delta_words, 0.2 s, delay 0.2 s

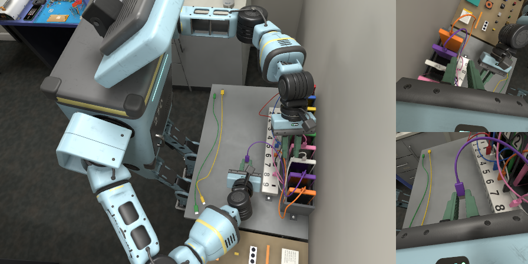R 33 935 365, 17 50 85, 98 0 -20, 14. L 157 758 320, -3 83 -55, -100 -4 1, 22. Base. Camera 1025, -14 87 48, 99 16 0

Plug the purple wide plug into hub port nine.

R right 0 close 14 L left 59 down 12 away 17 tipnear 4 ccw 16 tipleft 5 B500500500
